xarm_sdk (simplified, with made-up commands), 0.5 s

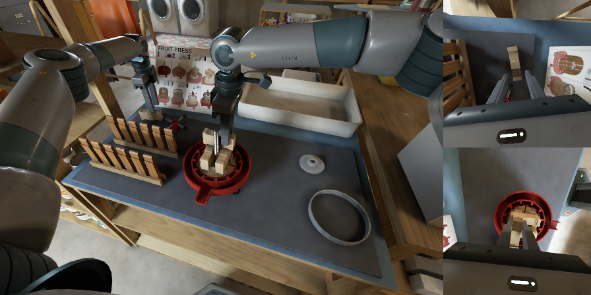R 547 132 181, 1 1 -100, -100 2 -1, 25. L 754 538 87, 0 0 -100, 98 18 0, 46. Base. Head 17 46. Camera 134 26 582, 66 20 -72, 29 -96 0
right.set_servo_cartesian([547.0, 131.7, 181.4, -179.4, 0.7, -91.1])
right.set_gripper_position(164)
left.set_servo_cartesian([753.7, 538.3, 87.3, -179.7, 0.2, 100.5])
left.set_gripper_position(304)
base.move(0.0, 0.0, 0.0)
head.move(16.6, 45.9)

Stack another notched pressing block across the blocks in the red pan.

right.set_servo_cartesian([546.8, 132.0, 171.0, -179.3, 0.9, -91.1])
right.set_gripper_position(0)
left.set_servo_cartesian([753.6, 538.4, 87.3, -179.7, 0.2, 100.4])
base.move(0.0, 0.1, 0.0)
